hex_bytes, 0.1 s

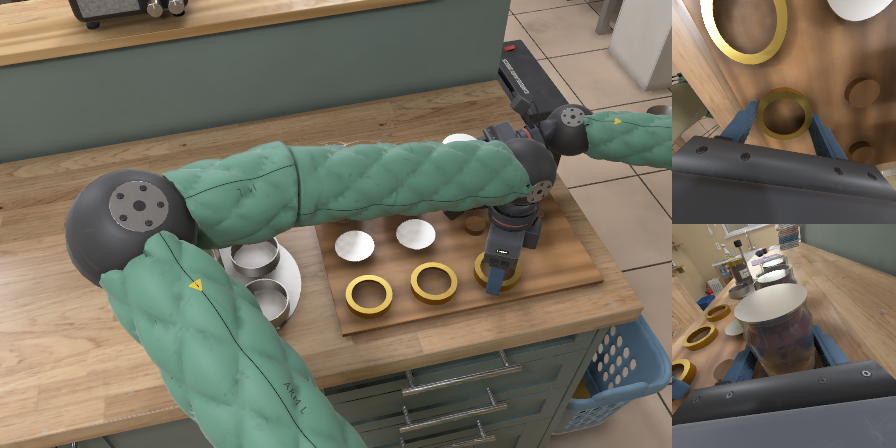R 175 763 779, -94 26 -20, -21 0 98, 72. L 220 786 589, 0 100 -1, 33 0 94, 71. Camera 811, -3 75 66, 100 5 0

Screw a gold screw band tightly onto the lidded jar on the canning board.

8008008008008008006E88077FD7868067FD7C86E0
